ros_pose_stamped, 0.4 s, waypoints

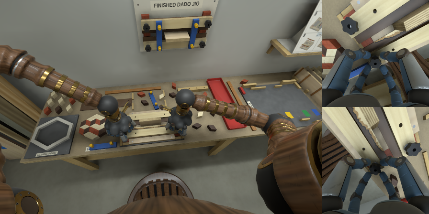R 437 -153 53, 1 0 -100, 22 -97 0, 44, tips 0 -32 179, 32 0 179, 1 31 179, -32 0 179. L 440 167 54, 0 0 -100, 25 -97 0, 44, tips 0 32 178, 32 0 179, 0 -32 179, -32 0 179. Base. Camera 107 -9 787, 55 -7 -83, -13 -99 0
right_pose: {position: {x: 0.4366, y: -0.1531, z: 0.0530}, orientation: {x: -0.994, y: -0.113, z: -0.003, w: 0.001}}
right_gripper: {position: 0.0438}
right_thumb: {thumb_x: 0.0000, thumb_y: -0.0319, thumb_z: 0.1792}
right_index: {index_x: 0.0318, index_y: 0.0003, index_z: 0.1792}
right_middle: {middle_x: 0.0006, middle_y: 0.0315, middle_z: 0.1788}
right_ring: {ring_x: -0.0318, ring_y: 0.0001, ring_z: 0.1787}
left_pose: {position: {x: 0.4403, y: 0.1670, z: 0.0537}, orientation: {x: -0.992, y: -0.125, z: -0.001, w: 0.000}}
left_gripper: {position: 0.0440}
left_thumb: {thumb_x: 0.0000, thumb_y: 0.0318, thumb_z: 0.1785}
left_index: {index_x: 0.0321, index_y: 0.0003, index_z: 0.1790}
left_middle: {middle_x: -0.0001, middle_y: -0.0318, middle_z: 0.1786}
left_ring: {ring_x: -0.0322, ring_y: 0.0003, ring_z: 0.1790}
base: {forward: 0.0000, left: 0.0000, turn_left: 0.000}

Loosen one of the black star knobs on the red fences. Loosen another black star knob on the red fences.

right_pose: {position: {x: 0.4366, y: -0.1531, z: 0.0534}, orientation: {x: -0.991, y: -0.132, z: -0.002, w: 0.001}}
right_gripper: {position: 0.0164}
right_thumb: {thumb_x: 0.0000, thumb_y: -0.0225, thumb_z: 0.1768}
right_index: {index_x: 0.0205, index_y: -0.0001, index_z: 0.1764}
right_middle: {middle_x: -0.0001, middle_y: 0.0215, middle_z: 0.1763}
right_ring: {ring_x: -0.0222, ring_y: 0.0001, ring_z: 0.1762}
left_pose: {position: {x: 0.4402, y: 0.1670, z: 0.0543}, orientation: {x: -0.989, y: -0.145, z: -0.001, w: 0.001}}
left_gripper: {position: 0.0172}
left_thumb: {thumb_x: 0.0000, thumb_y: 0.0252, thumb_z: 0.1778}
left_index: {index_x: 0.0226, index_y: 0.0003, index_z: 0.1770}
left_middle: {middle_x: 0.0000, middle_y: -0.0237, middle_z: 0.1771}
left_ring: {ring_x: -0.0225, ring_y: 0.0003, ring_z: 0.1771}
